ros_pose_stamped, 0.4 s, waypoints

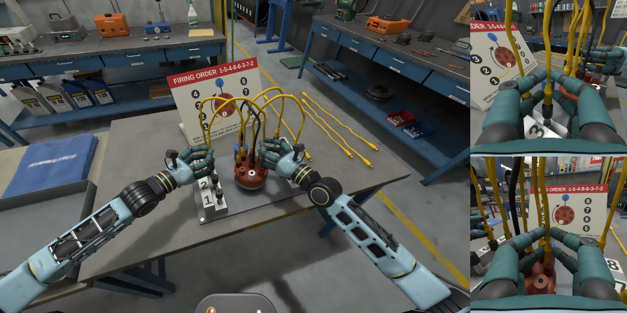R 542 -97 170, 78 62 -3, 62 -78 -1, 3, tips 19 -11 130, 19 8 128, -19 12 130, -19 -13 131. L 505 84 171, 74 -67 -9, -67 -74 1, 3, tips 19 10 130, 19 -10 130, -19 -14 131, -19 13 131. Base. Head 0 49. Camera 129 0 592, 66 0 -75, 0 -100 0
right_pose: {position: {x: 0.5418, y: -0.0965, z: 0.1703}, orientation: {x: -0.679, y: -0.233, z: -0.656, w: 0.233}}
right_gripper: {position: 0.0029}
right_thumb: {thumb_x: 0.0188, thumb_y: -0.0111, thumb_z: 0.1296}
right_index: {index_x: 0.0186, index_y: 0.0080, index_z: 0.1284}
right_middle: {middle_x: -0.0186, middle_y: 0.0120, middle_z: 0.1303}
right_ring: {ring_x: -0.0186, ring_y: -0.0128, ring_z: 0.1305}
left_pose: {position: {x: 0.5046, y: 0.0841, z: 0.1707}, orientation: {x: 0.691, y: -0.262, z: 0.627, w: 0.247}}
left_gripper: {position: 0.0033}
left_thumb: {thumb_x: 0.0185, thumb_y: 0.0095, thumb_z: 0.1304}
left_index: {index_x: 0.0186, index_y: -0.0100, index_z: 0.1305}
left_middle: {middle_x: -0.0186, middle_y: -0.0136, middle_z: 0.1307}
left_ring: {ring_x: -0.0186, ring_y: 0.0126, ring_z: 0.1313}
base: {forward: 0.0000, left: 0.0000, turn_left: 0.000}
head: {pan: -0.002, tilt: 0.851}

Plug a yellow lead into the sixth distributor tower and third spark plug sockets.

right_pose: {position: {x: 0.5425, y: -0.0963, z: 0.1572}, orientation: {x: -0.680, y: -0.233, z: -0.655, w: 0.233}}
right_gripper: {position: 0.0000}
right_thumb: {thumb_x: 0.0188, thumb_y: 0.0099, thumb_z: 0.1176}
right_index: {index_x: 0.0186, index_y: -0.0203, index_z: 0.1098}
right_middle: {middle_x: -0.0186, middle_y: -0.0218, middle_z: 0.1083}
right_ring: {ring_x: -0.0186, ring_y: 0.0224, ring_z: 0.1084}
left_pose: {position: {x: 0.5040, y: 0.0848, z: 0.1576}, orientation: {x: 0.693, y: -0.262, z: 0.625, w: 0.247}}
left_gripper: {position: 0.0000}
left_thumb: {thumb_x: 0.0185, thumb_y: 0.0055, thumb_z: 0.1284}
left_index: {index_x: 0.0186, index_y: -0.0020, index_z: 0.1275}
left_middle: {middle_x: -0.0186, middle_y: -0.0046, middle_z: 0.1277}
left_ring: {ring_x: -0.0186, ring_y: 0.0026, ring_z: 0.1273}
